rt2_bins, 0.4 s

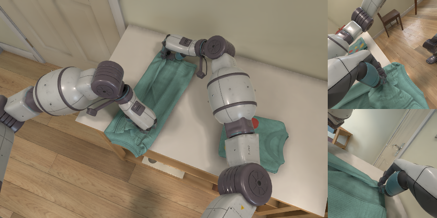R 927 83 813, 6 44 -90, 12 89 44, 0, tips 22 50 154, 32 66 155, 4 59 154. L 608 45 831, 2 13 -99, 9 99 13, 0, tips 21 -50 154, 30 -66 155, 6 -60 154. Base. Camera 360 -210 1743, 34 21 -92, 40 -91 -6

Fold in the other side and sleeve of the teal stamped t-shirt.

0 128 127 129 128 128 128 255 125 95 139 130 154 136 127 148 133 128 126 128 130 129 128 255 125 161 140 129 102 136 127 108 133 128 128 128
